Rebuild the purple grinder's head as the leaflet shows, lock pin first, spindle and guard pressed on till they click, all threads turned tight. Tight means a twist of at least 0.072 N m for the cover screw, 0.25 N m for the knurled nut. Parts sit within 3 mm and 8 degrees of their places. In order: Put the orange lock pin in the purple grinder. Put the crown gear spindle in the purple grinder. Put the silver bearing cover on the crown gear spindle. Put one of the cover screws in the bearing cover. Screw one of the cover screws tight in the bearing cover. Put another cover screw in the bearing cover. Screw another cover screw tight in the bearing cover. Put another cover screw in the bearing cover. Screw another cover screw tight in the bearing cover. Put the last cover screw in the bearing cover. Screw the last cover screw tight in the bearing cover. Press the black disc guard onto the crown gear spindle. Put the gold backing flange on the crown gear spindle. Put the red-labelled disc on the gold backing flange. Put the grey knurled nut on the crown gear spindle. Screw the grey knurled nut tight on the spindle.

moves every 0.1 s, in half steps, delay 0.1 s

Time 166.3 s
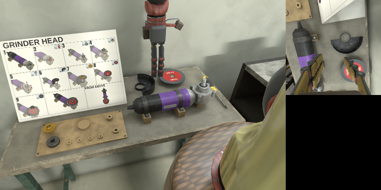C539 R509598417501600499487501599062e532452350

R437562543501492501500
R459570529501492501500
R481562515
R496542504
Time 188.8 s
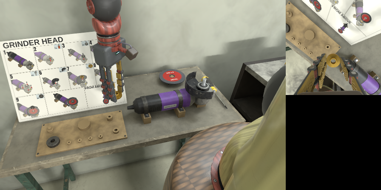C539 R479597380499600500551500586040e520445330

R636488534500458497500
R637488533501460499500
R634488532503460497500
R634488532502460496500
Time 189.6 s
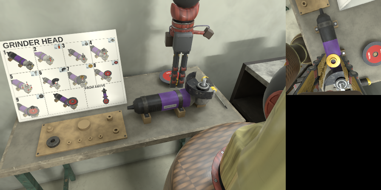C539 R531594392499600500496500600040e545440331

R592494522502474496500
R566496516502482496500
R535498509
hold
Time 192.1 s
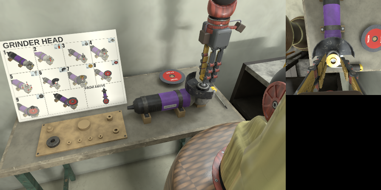C539 R556595398500600500477500597040e554442335

R500508497
R500508497
R500508497
R500508497
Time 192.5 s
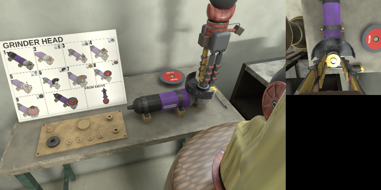C539 R556597398500600500477500597040e554443336

R500508497
R500508497
R500508497
R500508497
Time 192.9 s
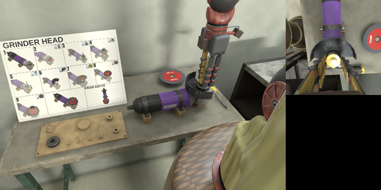C539 R556599398500600500477500597040e554444338

R500508497
R500508497
R500506497
R500496497
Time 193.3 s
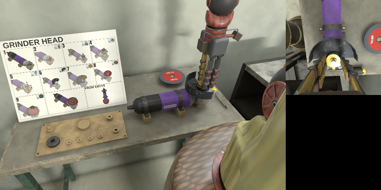C539 R556602398500600500477500597040e554445339

hold
hold
hold
hold
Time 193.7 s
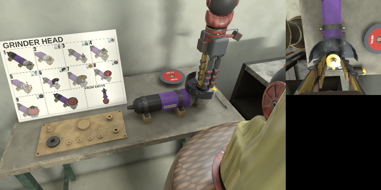C539 R556602398500600500477500597040e554445339

hold
R500496497500500500512
hold
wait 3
R501498499
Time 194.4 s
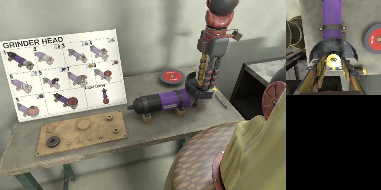C539 R556601398500600500477500597047e554445339

hold
hold
hold
R500476497
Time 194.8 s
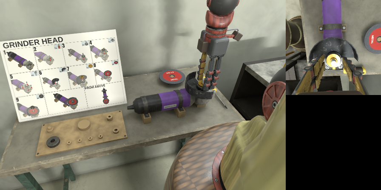C539 R556602398500600500477500597052e554445340

R497458503501498501540
R486450526501498501540
R476464551500496500540
R465482580499496499540
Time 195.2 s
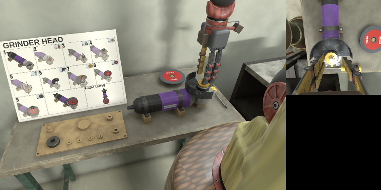C539 R555595401500600501476499597052e554442336

R460498593499496501540
R457506595500496500540
R460508593501496501540
R460514590501496501540
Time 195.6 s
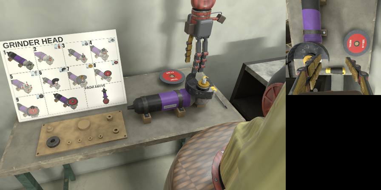C539 R547595420501600499473501596076e551447347

R461522589501494501540
R463544579503494500540
R470562568503496500534
R479578546503496500500
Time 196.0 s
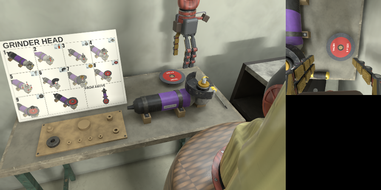C539 R540602437500600499469501595111e547457361

R487580528
R495568510
R499550501504498502500
R500524500
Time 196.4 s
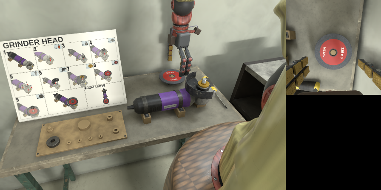C539 R537617443500600499468501595132e544469372

R500508497
R500496497500500500500
hold
hold
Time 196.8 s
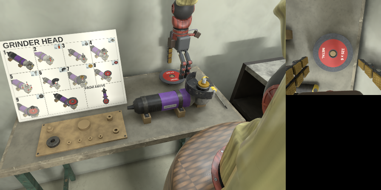C539 R537619443500600500467500594132e545471373

hold
R501516499
R503534497
R503544497
R500534500
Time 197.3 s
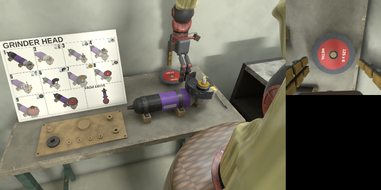C539 R538624443500600500467500594132e545473374

R500518497
hold
hold
R500496497500500500460
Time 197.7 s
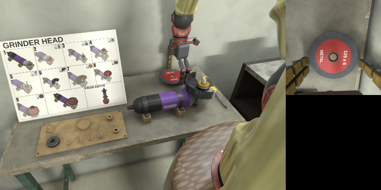C539 R538628443500600500467500594132e544476376

R499498499500500500460
R500498500500500500460
hold
R500496497500500500460
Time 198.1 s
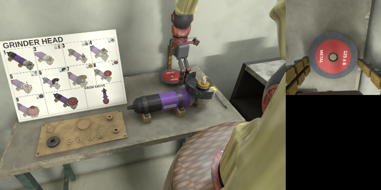C539 R538628443500600500467500594124e544477377

R500496497501500499490
R500496497501500499490
R500496497501500501490
hold
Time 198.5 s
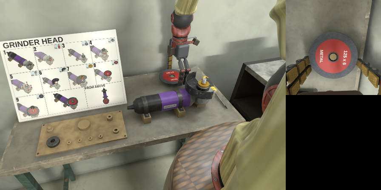C539 R538628443500600500467500594122e544476376

R500496497500500500500
hold
hold
hold
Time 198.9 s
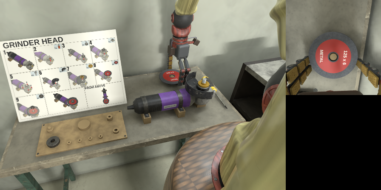C539 R538628443500600500467500594122e544476376

hold
R499478499
R500454497
R500424497
R503406492
R508396482
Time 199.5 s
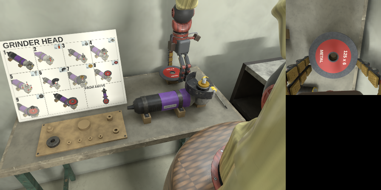C539 R538620443500600500467500594122e545471373

R516398470
R528416448
R539440427
R547468412
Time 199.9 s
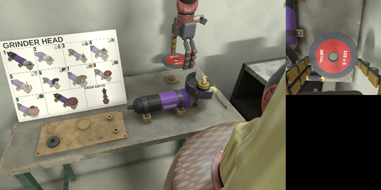C539 R541602437500600501467499594122e547458362

R550486406
R552498402
R552498405
R550498409
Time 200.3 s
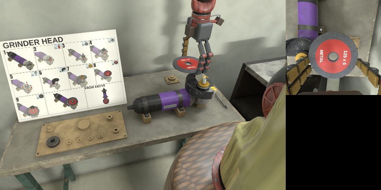C539 R550598419500600501467499594122e552449349

R545498416
R535502431
R525504450
R513502475
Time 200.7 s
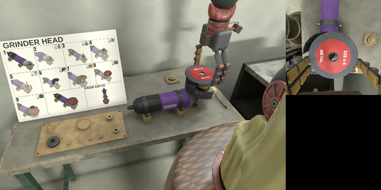C539 R559599402499600501467499594122e556445340

R505498490
hold
hold
R500506497
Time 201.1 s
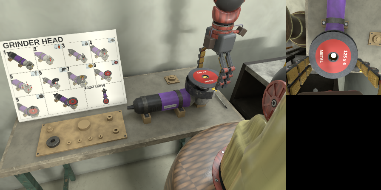C539 R561599400500600500467500594122e556444339

R500516497
R500514497
hold
hold
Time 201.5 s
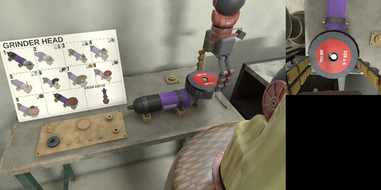C539 R561602399500600500467500594122e557446341

hold
hold
R499498499
R499504499
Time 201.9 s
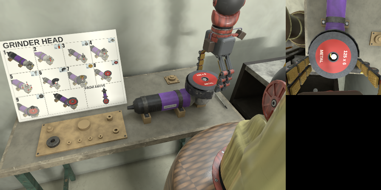C539 R561602399500600500467500594122e557446341

R499506499
R500508497
R500506497
R500508497
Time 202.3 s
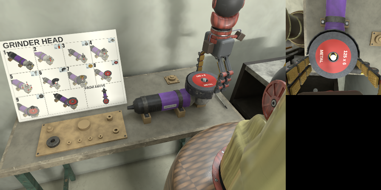C539 R561604400500600500467500594122e557447342

R500506497
R500508497
R500504497
R500496497
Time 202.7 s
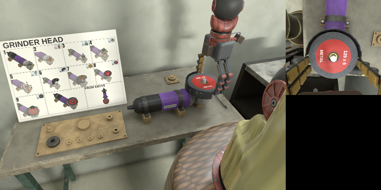C539 R561606399500600500467500594122e557448343

hold
hold
hold
hold
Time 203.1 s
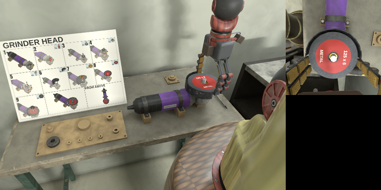C539 R561606399500600500467500594122e557448343

hold
R499496499500500500510
hold
hold
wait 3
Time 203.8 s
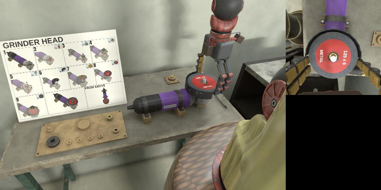C539 R561605400500600500467500594128e557448343

R500498497
hold
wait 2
R500472497500500500460
R493448495500500500460
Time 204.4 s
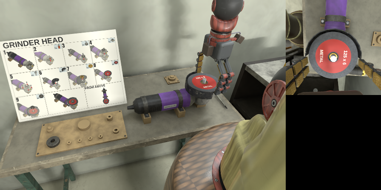C539 R561605399500600500467500594132e557448343

R465430485500500500460
R429438469500500500500
R396462459
R375490454499500501460
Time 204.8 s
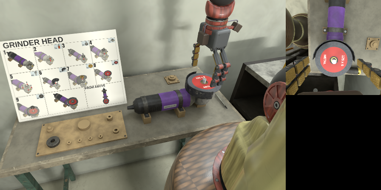C539 R552594396501600500467500594124e553441334

R367506451499500501460
R365508449500498503460
R367508448500498503460
R367508448498500504460
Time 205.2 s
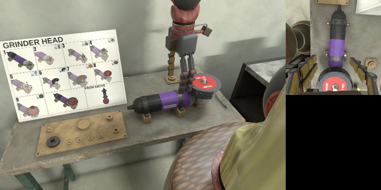C539 R526594387501600501467500594088e543440328

R367508448498500504468
R368510449
R368510449
R368508449
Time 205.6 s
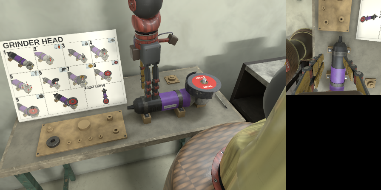C539 R499596378501600501467500594052e532441326

R368508449
R367508451
R367510451
R368508449
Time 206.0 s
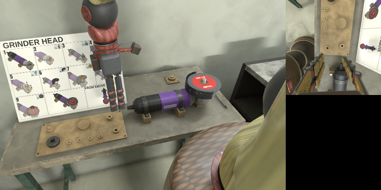C539 R472598368501600501467500594052e519444325

R368508449
R368508449
R368512449
R371518452
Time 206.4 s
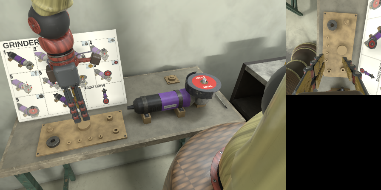C539 R446601359501600501467500594052e504449323

R386538457
R408558464
R445566477
R472554490
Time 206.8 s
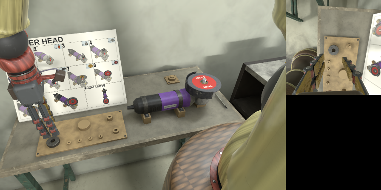C539 R424609351501600500467500594052e488459321

R494532497
hold
hold
hold
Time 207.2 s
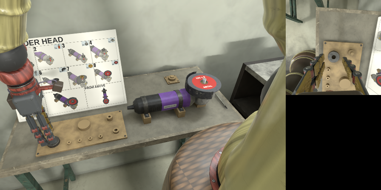C539 R422615350500600500467500594052e483464322

hold
hold
hold
R504498502
hold
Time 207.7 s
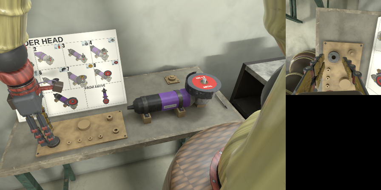C539 R422616350500600500467500594052e483465322

hold
hold
R501516499
R501534499
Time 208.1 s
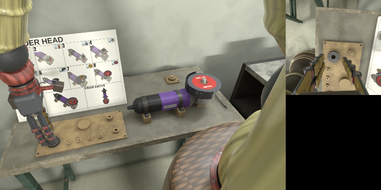C539 R422616351500600500467500594052e483465322

R504544499
R503534500
R503520500
R501504499
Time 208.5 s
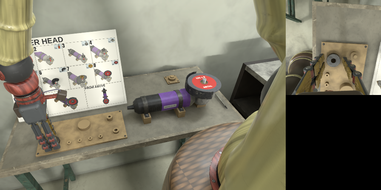C539 R422624351500600500467500594052e480470324

hold
R503494497500500500460
R503496500500500500460
R503496500500500500460
